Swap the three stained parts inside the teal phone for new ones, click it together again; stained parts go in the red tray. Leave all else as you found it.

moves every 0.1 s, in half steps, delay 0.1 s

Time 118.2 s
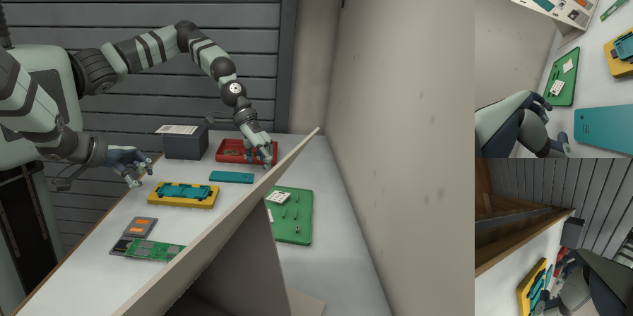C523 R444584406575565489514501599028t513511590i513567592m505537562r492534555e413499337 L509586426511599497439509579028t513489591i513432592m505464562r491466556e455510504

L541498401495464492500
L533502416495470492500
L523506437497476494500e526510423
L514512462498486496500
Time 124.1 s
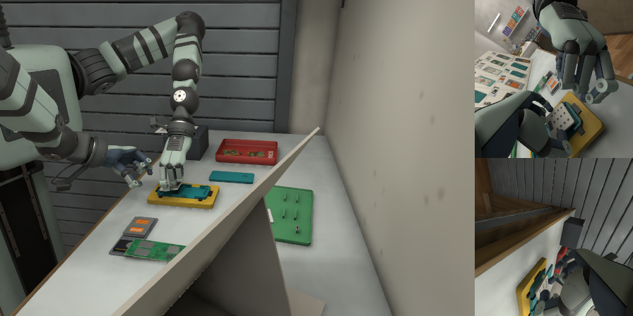C523 R444584406576565489514501599028t513511590i513567592m505537562r492534555e413499337 L457588407500600500512500599024t513485590i514436591m505462553r491464547e459504491

hold
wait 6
L498500500498500500500
L498502500496498502500
L500504502496498502500
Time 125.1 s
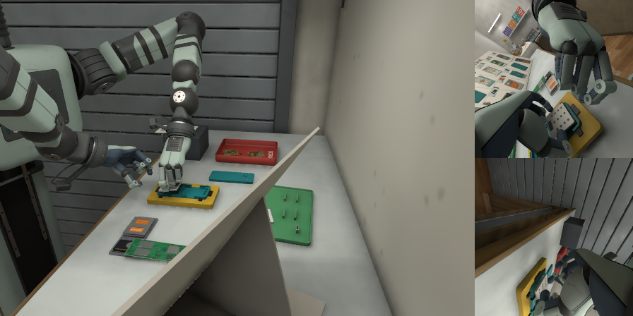C523 R444584406576565489514501599028t513511590i513567592m505537562r492534555e413499337 L457588407500600500512500599024t513485590i514436591m505462553r491464547e459505492

L500504502496498502500t501495499i500505499
L498504500
L496506500
hold
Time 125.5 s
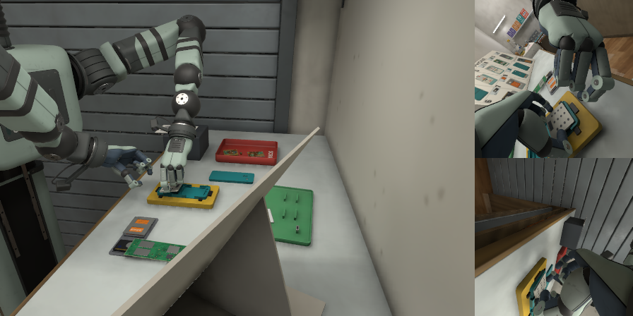C523 R444584407576565489514501599028t513511590i513567592m505537562r492534555e413499337 L458589407498600497511504599024t514485590i513436591m505462553r491464547e459507493

L496502500502500502500
L496502500504500504500
L498502498506500503500
L498502498506500503500
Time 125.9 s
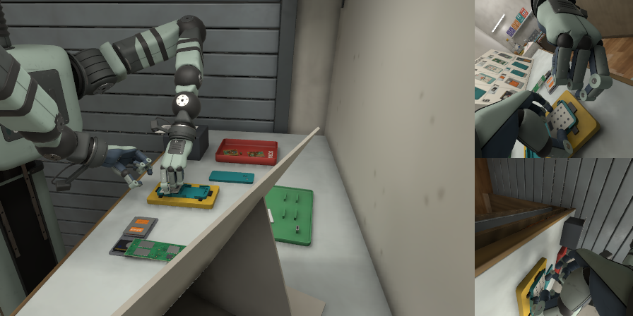C523 R444584406576565489514501599028t513511590i513567592m505537562r492534555e413499337 L457590407497600498511502599024t514485590i513436591m505462553r491464547e460507493

L498502498504500504500t500497499i500504499
Lt500499500i500501500
Lt500501500i500499500
hold
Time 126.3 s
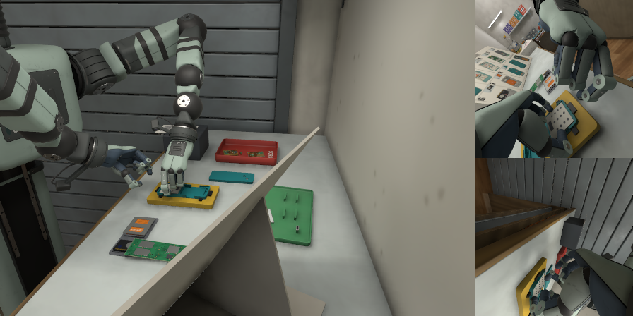C523 R443584406576565489514501599028t513511590i513567592m505537562r492534555e413499337 L457591407494600501511500599024t513485590i513436591m505462553r491464547e460506491

Li500498500
L498500500t500502500
hold
L498496500t500501500m500500501r500501501
L498494498m500501505r500501504
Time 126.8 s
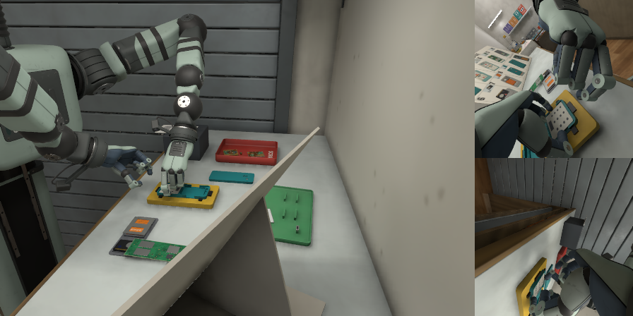C523 R444584406576565489514501599028t513511590i513567592m505537562r492534555e413499337 L457591407494600501511499599027t514487590i513434591m505462553r491464547e460506491

L498492498m500501506r500502505
L498490498m500501506r500502506
L498490500m500500505r500501504
L496492500r500500503
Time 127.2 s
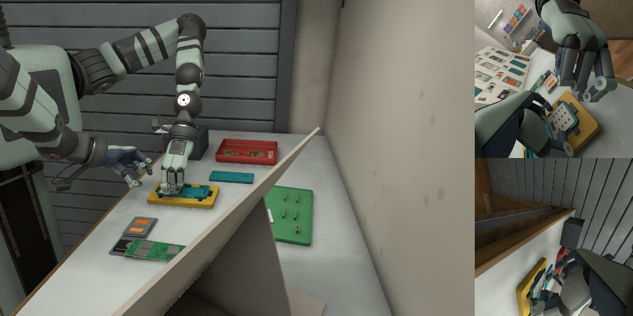C523 R444584406576565489514501599028t513511590i513567592m505537562r492534555e413499337 L457590407494600501511499599026t513488590i513434591m505464559r491466552e460505491

hold
L498496498
hold
hold
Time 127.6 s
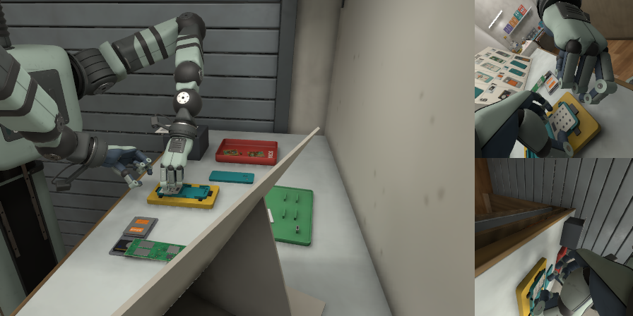C523 R444584406576565489514501599028t513511590i513567592m505537562r492534555e413499337 L457589407494600501511500599026t513488590i513434591m505463562r491466555e460505491

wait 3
L496502498500502496500t500497500i500503500
L496504498499502492500t500495500i500505500
L496506498499502490500
L496504498497502492500i500505500
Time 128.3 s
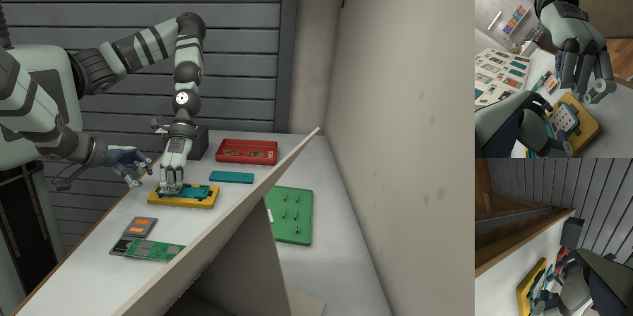C523 R444584406576565489514501599028t513511590i513567592m505537562r492534555e413499337 L457589407497600501512500599023t513486590i513436591m505463562r491466555e460505491

Li500505500
hold
L498498500t500498500i500502500
L498500500t501496500
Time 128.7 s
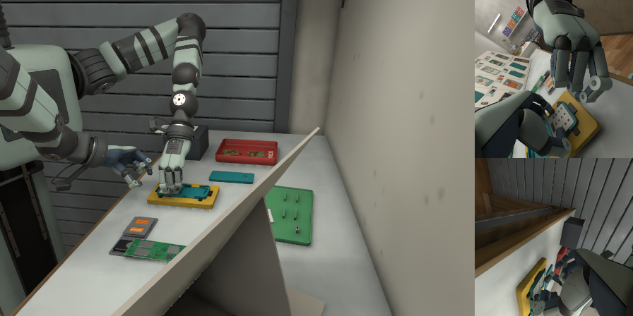C523 R444584406576565489514501599028t513511590i513567592m505537562r492534555e413499337 L457590407500600500513500599017t513482591i514442591m505463562r491466555e460505491

L498504500t500499500i500502500
L498508498t501495499i501506498m500500499r500500499
L498510498t500499500i500500501m500500501r500500501
L496512500t500498500i500501500m499500500
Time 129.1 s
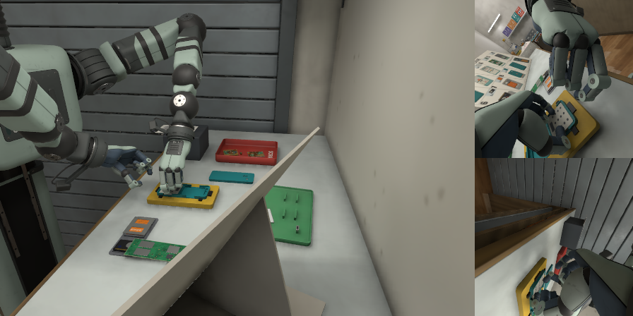C523 R443584406576565489514501599028t513511590i513567592m505537562r492534555e413499337 L457591407500600499513501599013t514480590i514444591m505463562r491466555e460506491

L496516500t500496500i500501500m500500498r500500498
L496518500
Lt501498501i500500501m500500497
Li500499501m500500498r500500498
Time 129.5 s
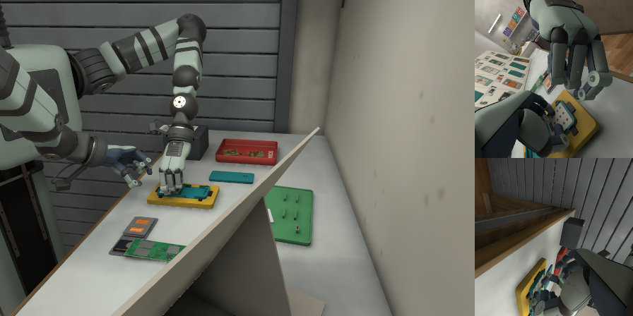C523 R443584407576564489514501599028t513511590i513567592m505537562r492534555e413499337 L457591407501600499512501599009t514476589i515446589m505463560r491466554e461506491

L496506502t500502502i499498502m500500499r501500500
L496494502t500505502i499495502m500500502r500500502
L498488502502500504500t500507503i499493502m500500504r500500503
L498484500503498508500t500506501i499493501
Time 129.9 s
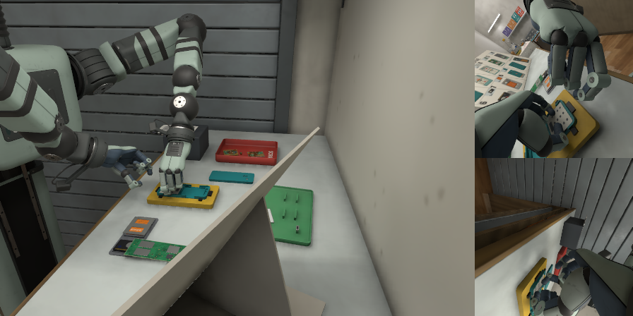C523 R444584406575565489515500599028t513511590i513567592m505537562r492534555e413499337 L457591407500600500513500599010t514476589i515445590m505463559r492466553e460506491

L498486500503498508500
L498492500501498506500
L500496500500498504500
hold
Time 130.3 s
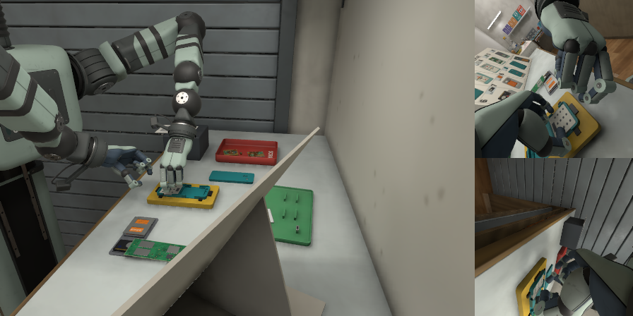C523 R443584406576565489514501599028t513511590i513567592m505537562r492534555e413499337 L457589407495600501511500599019t514482590i514439591m505463562r491466555e460505491

hold
hold
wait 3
L496486498
L502474498t500502500i500498500
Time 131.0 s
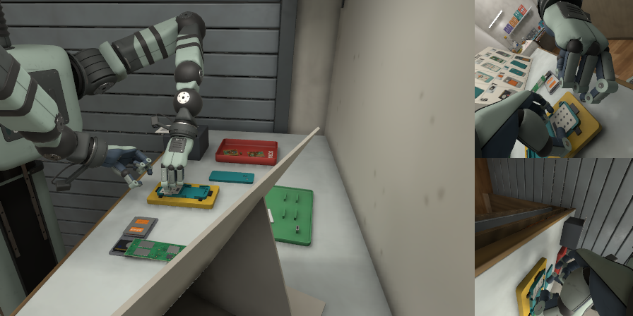C523 R444584406576565489514501599028t513511590i513567592m505537562r492534555e413499337 L457589407494600501511500599019t514482590i514438591m505463563r491466555e460505491

L523476489500498498500t499506500i499495500
L550490476500494498500t499509501i499492501
L571498466500492498500t499509502i499492502
L584500463500492498500e520510458
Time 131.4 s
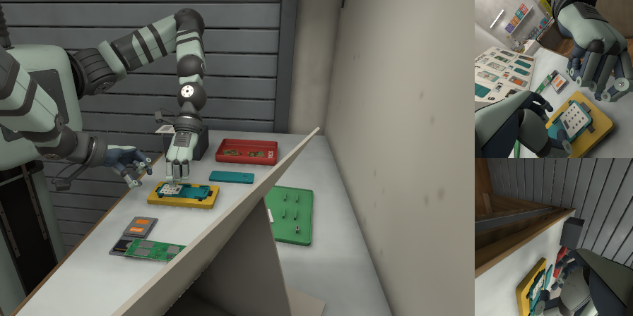C523 R443584407576564489514501599028t513511590i513567592m505537562r492534555e413499337 L463585405495600501509500600026t513487591i513434592m505463563r491466555e459502489

L590500462500490496500e521514453
L590500462500490496500
L588498460500490496500
L588498460500490496500
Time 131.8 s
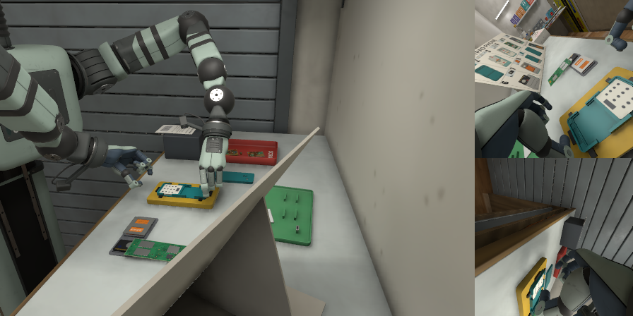C523 R444584406576565489514501599028t513511590i513567592m505537562r492534555e413499337 L482585397496600501502499600034t513493592i513429593m505463563r491466555e463504480

L588500460500490496500
L584504463500490496500
L573510470500492496500
L556516476500494496500
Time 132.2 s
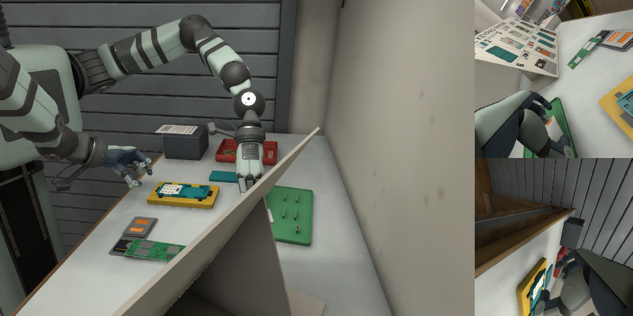C523 R444584406576565489514501599028t513511590i513567592m505537562r492534555e413499337 L501586389498600500495499600034t513493592i513429593m505463563r491466555e467507467

L533520486500496496500
L511518495
L502510500
L498502500
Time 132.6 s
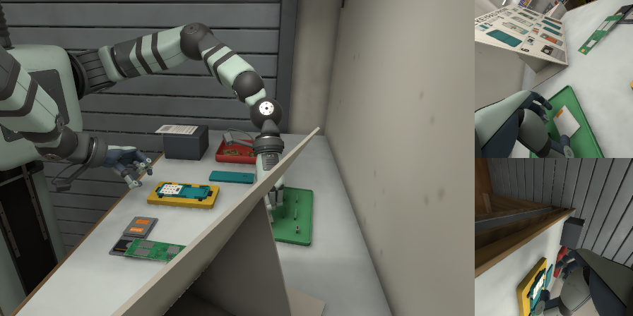C523 R444584406576565489514500599028t513511590i513567592m505537562r492534555e413499337 L509590386500600500492500600034t513493592i513429593m505463563r491466555e468512461

hold
hold
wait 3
L496510498
L496522498
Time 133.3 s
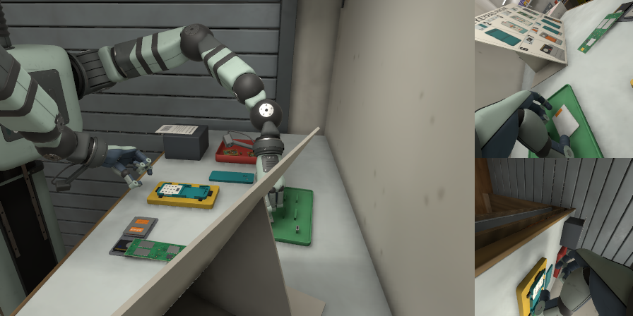C523 R444584406576565489514500599028t513511590i513567592m505537562r492534555e413499337 L509590386500600500492500600034t513493592i513429593m505463563r491466555e468512461

L498526498
L498520498
Lt501500500
hold
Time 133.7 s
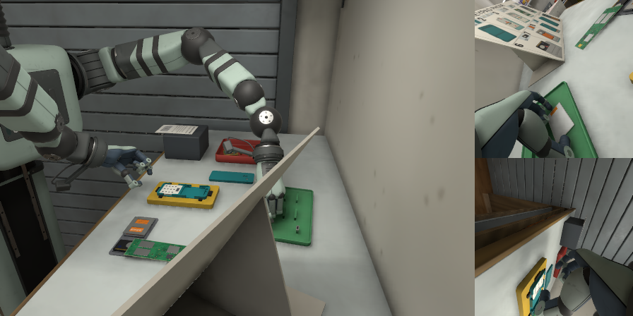C523 R443584406576565489514501599028t513511590i513567592m505537562r492534555e413499337 L509594385501600500492500600034t513493592i513429593m505463563r491466555e469514460

L498510500
hold
Lt501500501
hold
Lt501499501i500499501
hold
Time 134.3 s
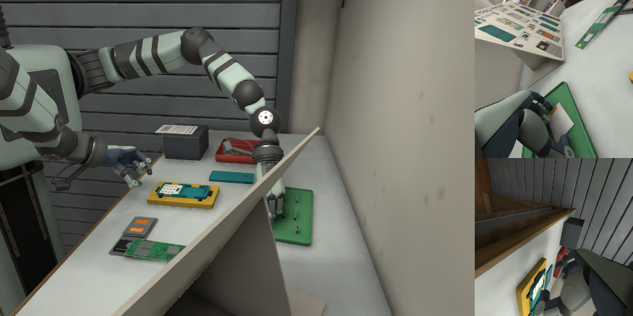C523 R443584407576564489514501599028t513511590i513567592m505537562r492534555e413499337 L509594385501600500492500600034t513493592i513429593m505463563r491466555e469515459

hold
L496506500t501499501
L496502500t500497500i500502499
Lt500494498i500505498
L496500498
L496500498i500504499
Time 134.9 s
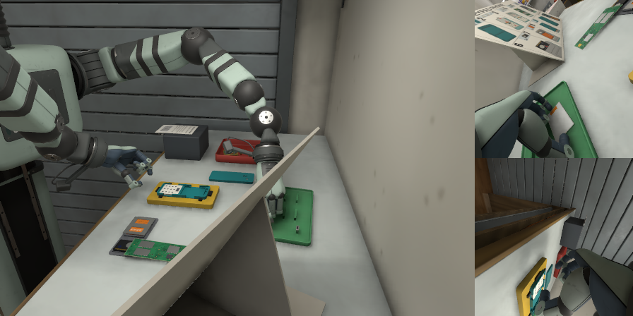C523 R444584406575565489514500599028t513511590i513567592m505537562r492534555e413499337 L509594386500600500492500600030t513490591i513432592m505463563r491466555e469514460

Li500501500
Lt500496499i501504499m500500498r500500499
Lt500495499i501505499m500500497r500500497
hold
Lm500500497
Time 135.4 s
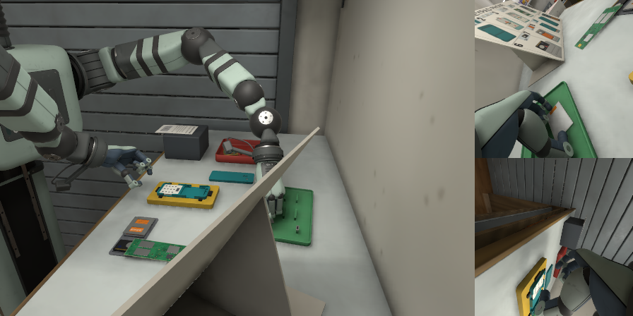C523 R443584406576565489514501599028t513511590i513567592m505537562r492534555e413499337 L509594385500600500492500600028t514488591i513432592m505463560r491466553e469514460

Lm500500497r500500498
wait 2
L498500500m500500497r500500498
L498502500
hold
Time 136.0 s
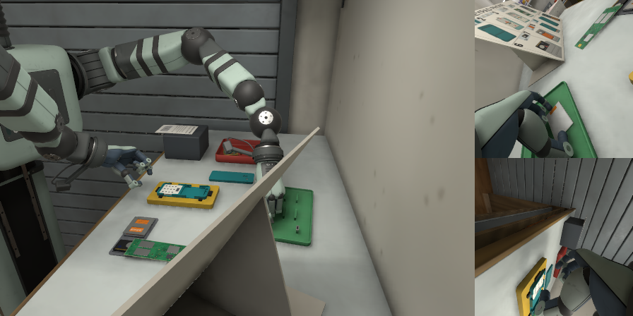C523 R443584406576565489514500599028t513511590i513567592m505537562r492534555e413499337 L509594385500600500492500600028t514488591i513432592m505463556r492466550e469514460

Lm500499499r500499498
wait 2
L498496500
L498490500
L498484500
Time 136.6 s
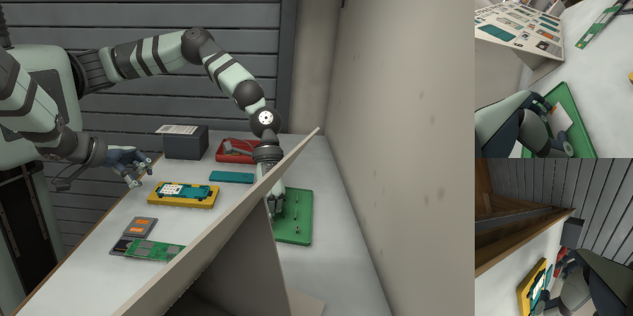C523 R443584406576565489514500599028t513511590i513567592m505537562r492534555e413499337 L509594385500600500492500600028t514488591i513432592m505462554r492465548e469514460

L496482500
hold
L498494498
hold
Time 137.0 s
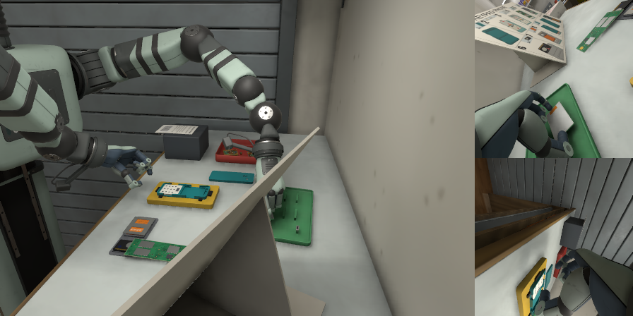C523 R443584406576565489514500599028t513511590i513567592m505537562r492534555e413499337 L509592386500600500492500600028t514488591i513432592m505462554r492465548e468513460

hold
hold
L488492497
L475486495500504500500e499496506
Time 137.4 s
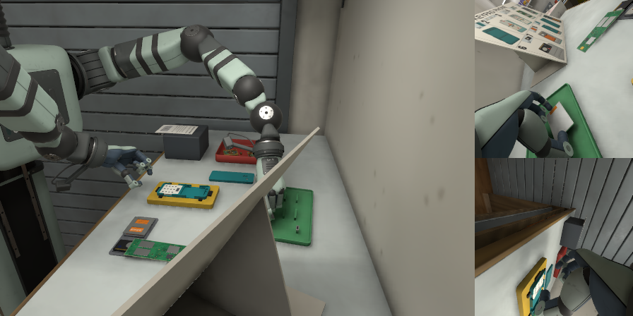C523 R444584406576565489514500599028t513511590i513567592m505537562r492534555e413499337 L509592385500600500492500600028t514488591i513432592m505462554r492465548e468513460

L465486492500522500500e498496500
L455492491500546500500e500502484
L442496486500564500500
L432500481500572500500
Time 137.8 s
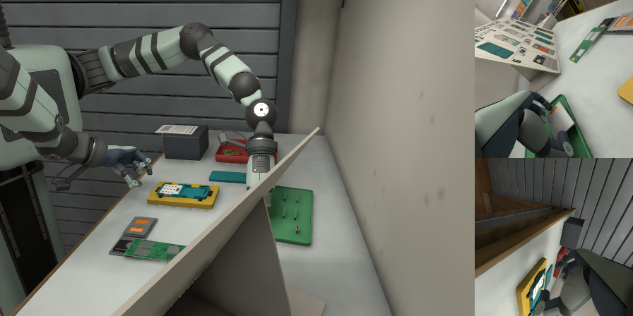C523 R443584406576565489514501599028t513511590i513567592m505537562r492534555e413499337 L503590384500600500509500600028t514488591i513432592m505462554r492465548e468511460

L428500482500576500500
L430500484500574500500
L440504484500560500500
L453510489500542500500
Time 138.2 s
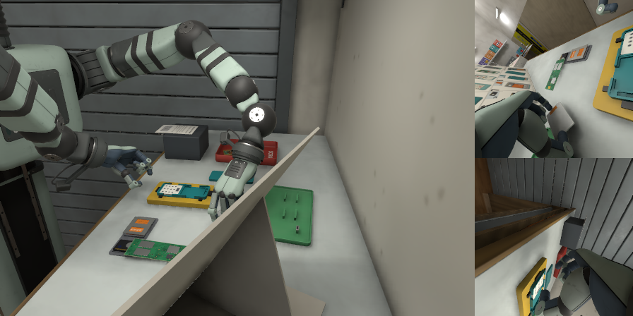C523 R444584406576565489514500599028t513511590i513567592m505537562r492534555e413499337 L489590380500600500559500581028t514488591i513432592m505462554r492465548e467510451

L467514494500522500500
L479516496500508500500
L490510499
L496504500
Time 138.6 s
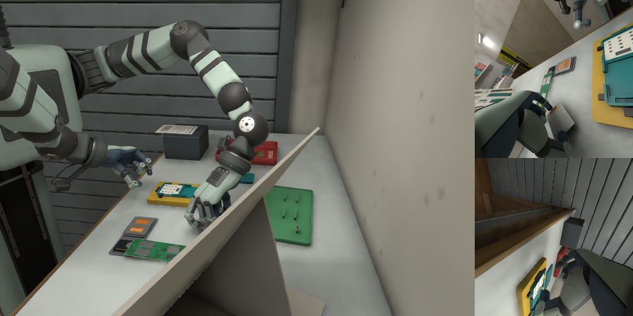C523 R443584406576565489514500599028t513511590i513567592m505537562r492534555e413499337 L482593378500600500574500568028t514488591i513432592m505462554r492465548e466510445

hold
hold
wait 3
L500498502
hold
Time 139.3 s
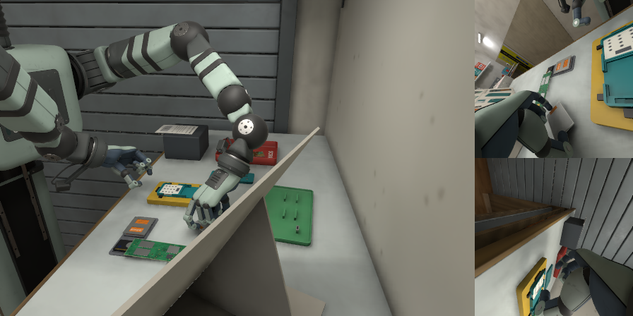C523 R443584406576565489514500599028t513511590i513567592m505537562r492534555e413499337 L481593378500600500574500568028t514488591i513432592m505462554r492465548e466511445

hold
hold
L496504500
L496508500
L498510500
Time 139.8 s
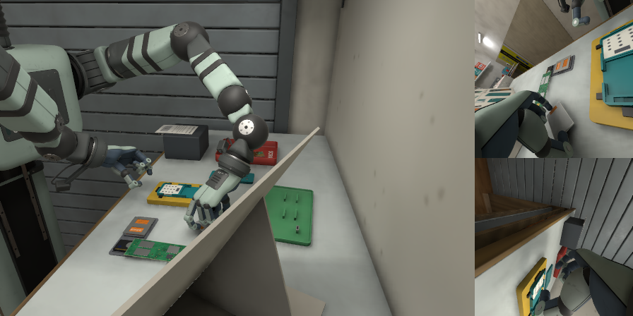C523 R443584406576565489514500599028t513511590i513567592m505537562r492534555e413499337 L482594378500600500573500568028t514488591i513432592m505462554r492465548e466511445

L498508500t499497500i500504499
L498502500t500499500i500501500
L498496500t500501500i500499500
L498492500t499501500
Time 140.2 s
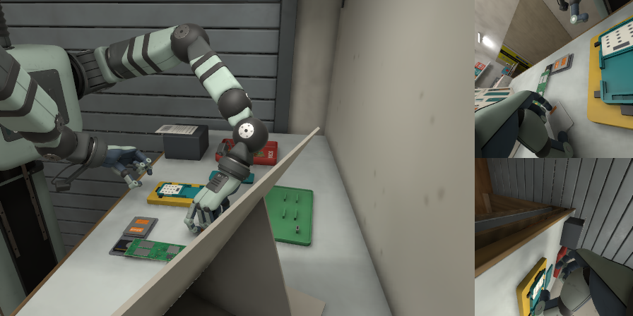C523 R443584406576565489514500599028t513511590i513567592m505537562r492534555e413499337 L482595378500600500573500568029t513488591i513432591m505462554r492465548e466512445

Lt500501500i500498500
L496494502t500504502i500496503m500501503r500501503
Lt500504502i500497502m500500505r500501505
L498496500t500504502m500500505
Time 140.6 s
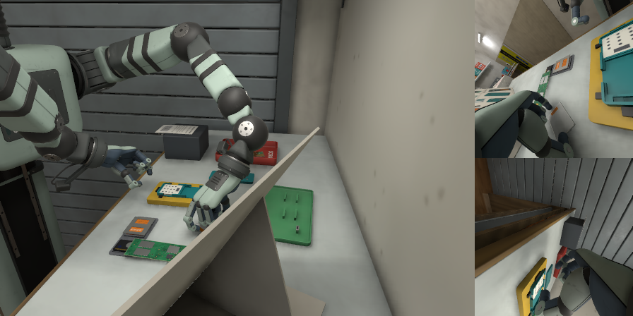C523 R443584406576565489514500599028t513511590i513567592m505537562r492534555e413499337 L481594378500600500574500568031t513489591i513430592m505463555r492465548e466511445

Lm500500505r500501504
Lr500500503
hold
Lm500500501
Lr500500501
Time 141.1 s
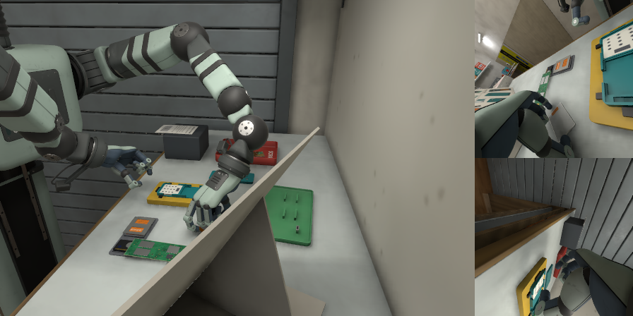C523 R443584406576565489514500599028t513511590i513567592m505537562r492534555e413499337 L482594378500600500573500568035t513493593i513428594m505463562r492466555e466511445

L498496500
L498484500
L498470500
L498460502500490500500
L496460502500476500500t500498498i500502498
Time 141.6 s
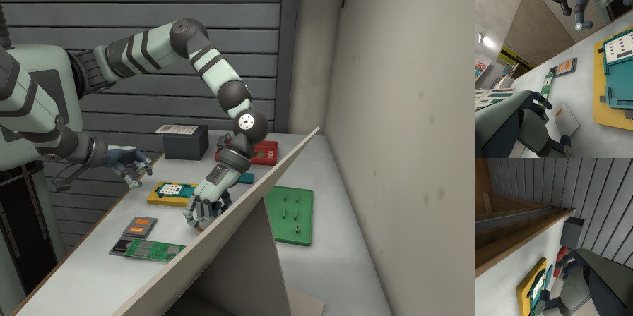C523 R444584406576565489514500599028t513511590i513567592m505537562r492534555e413499337 L482591378500600500573500568035t513493593i513428594m505463562r492466556e465509446

L496474500500454500500t500495497i500506498
L498490500500436500500t500497499i500503500e506494556
L498496502500428500500t500489498i501511498m500500499r500500498e506500558
L498498502500426500500t500499499i500501499m500500501r500501500
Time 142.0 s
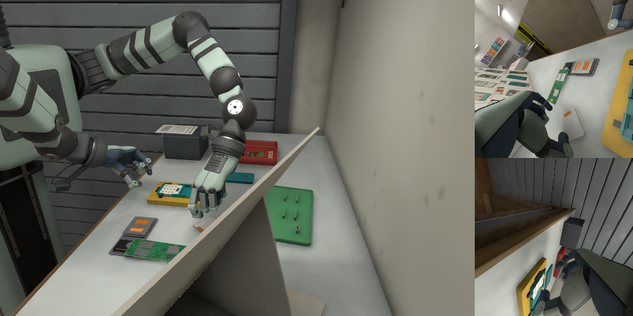C523 R443584406576565489514500599028t513511590i513567592m505537562r492534555e413499337 L482586378500600500543500590029t513489591i513432592m505463562r492466555e466505455

L496498500500424500500t500493498i500505497m500501500r500500499
L496498498500424500500t500503500i499497500m500500501r500500501
L498498500500426500500
L498498500500426500500
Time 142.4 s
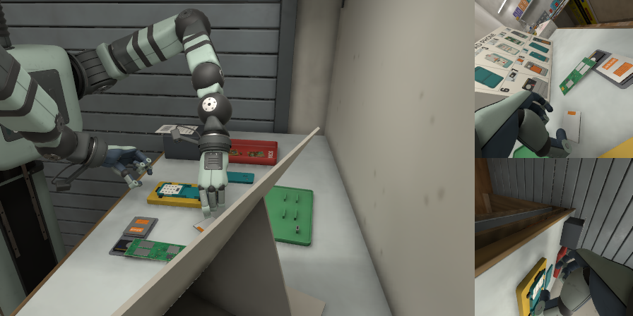C523 R443584406576565489514500599028t513511590i513567592m505537562r492534555e413499337 L481586379500600500490500600023t513485590i513436591m505463562r492466555e465504463

L498498500500424500500
L496502498500428500500e494490464
L496510498500444498500
L498522500500464500500
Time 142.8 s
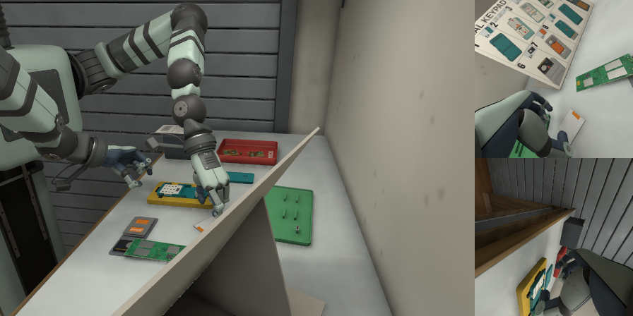C523 R443584406576565489514500599028t513511590i513567592m505537562r492534555e413499337 L481586379500600500442500581027t513488591i513434591m505463563r492466555e464500459

L498526500500482500500
L498524500
L498514502
L498504500500500500500
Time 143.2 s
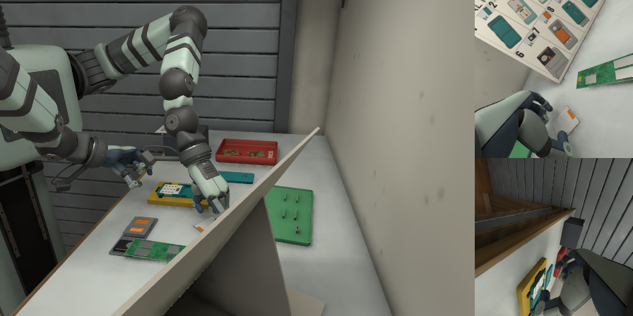C523 R444584406576565489514500599028t513511590i513567592m505537562r492534555e413499337 L481591379500600500432500574027t513488591i513434591m505463563r492466555e464502454

hold
hold
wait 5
L498510502
L500522502500498500500
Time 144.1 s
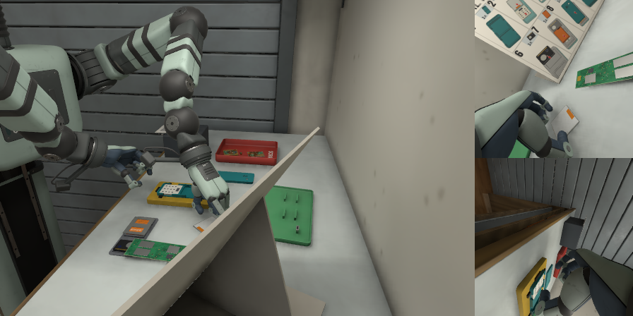C523 R443584406576565489514500599028t513511590i513567592m505537562r492534555e413499337 L481592379500600500432500574027t513488591i513434591m505463563r492466555e464503454

L500526502
L500520500
L498510500
hold
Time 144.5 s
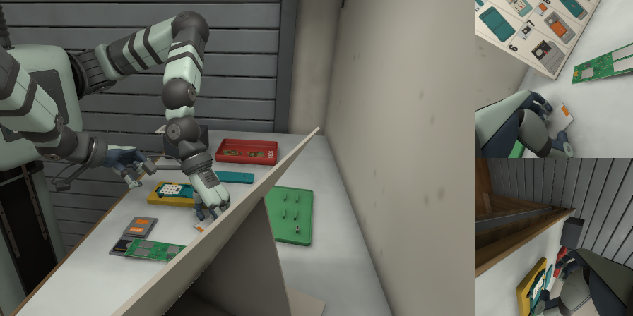C523 R443584406576564489514501599028t513511590i513567592m505537562r492534555e413499337 L482596379500600500432500573027t513488591i513434591m505463563r492466555e465505453

hold
Li500499501
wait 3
L498504500
L498502500t500498500i500501501
Lt501495500i501505501
hold
L496502502i501505500
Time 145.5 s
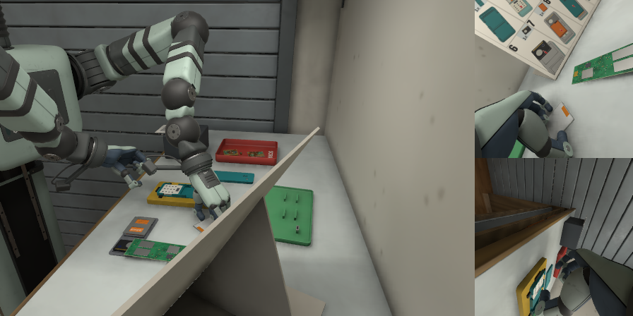C523 R444584406576565489514500599028t513511590i513567592m505537562r492534555e413499337 L482596379500600500432500573025t513486590i513435591m505463563r492466555e465505453

Lt500502500i500501500
L496502502t500499500i500503499m500500499r500500499
Li500504499m500500497r500500497
Lt500497499i500504499
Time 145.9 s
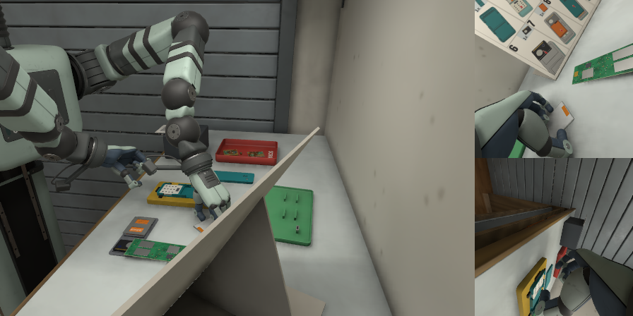C523 R443584406576565489514500599028t513511590i513567592m505537562r492534555e413499337 L482596379500600500432500573023t514485591i514437591m505463563r492466555e465505453

Lt500496499m500500497
Li501505499m500500497r500500498
Lr500500498
L496500502m500500497r500500498
L496492502
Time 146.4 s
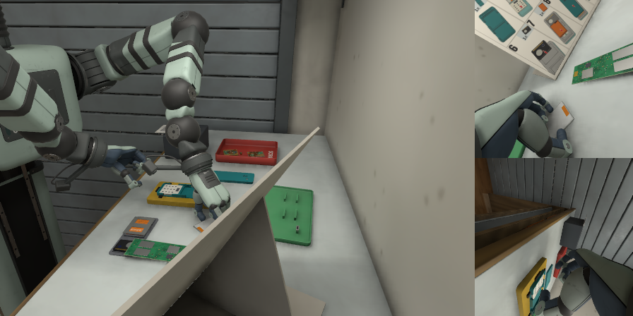C523 R443584406576565489514500599028t513511590i513567592m505537562r492534555e413499337 L482596379500600500432500573022t514485590i514437591m505463558r492466551e465505453

L496482502m500500498r500499498
L496472502
L495466507500502500500
L488466521500516498500
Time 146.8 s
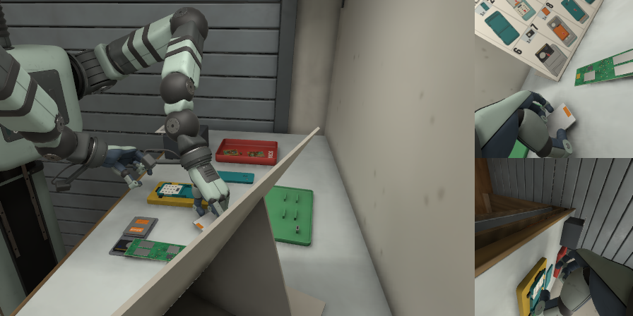C523 R443584406576565489514500599028t513511590i513567592m505537562r492534555e413499337 L481592379500600500432500573022t513485591i514437591m505463555r492465549e465503454

L482470538500534498500e502494572
L476480557500554500500
L471490568500568500500
L468496572500576500500
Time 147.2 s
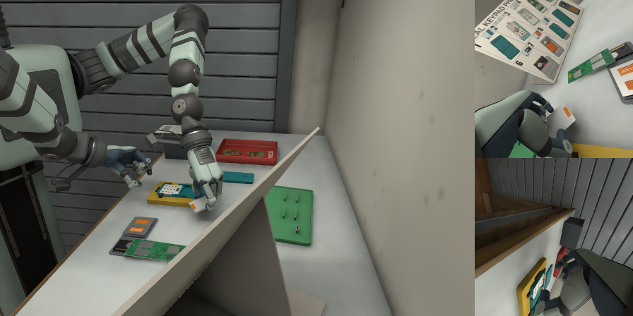C523 R443584406576565489514500599028t513511590i513567592m505537562r492534555e413499337 L478587386500600500450500587022t514485591i514437591m505463555r492465549e464501468

L469498568500576500500
L474500555500566500500
L478504543500552500500
L485508530500530500500
